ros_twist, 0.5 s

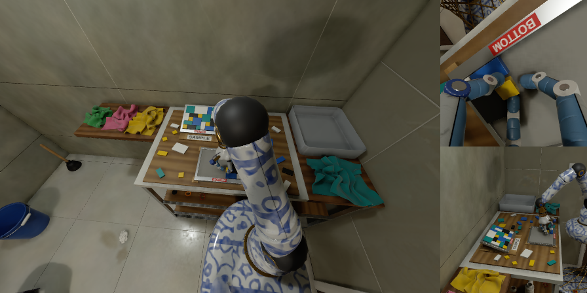R 374 165 43, -26 -9 -96, 85 45 -27, 26, tips 0 -22 146, 15 9 144, -20 11 146. Base. Head 6 53. Camera 14 159 703, 60 6 -80, 11 -99 0

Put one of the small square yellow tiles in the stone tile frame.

twist: {linear: {x: 0.000, y: 0.000, z: 0.000}, angular: {x: 0.00, y: 0.00, z: 0.00}}
gripper: {position: 0.028}
thumb: {thumb_x: 0.000, thumb_y: -0.011, thumb_z: 0.002}
index: {index_x: 0.003, index_y: 0.001, index_z: -0.001}
middle: {middle_x: -0.010, middle_y: 0.012, middle_z: 0.005}
cmd_vel: {linear: {x: 0.000, y: 0.000}, angular: {z: 0.000}}
head: {pan: 0.00, tilt: 0.00}
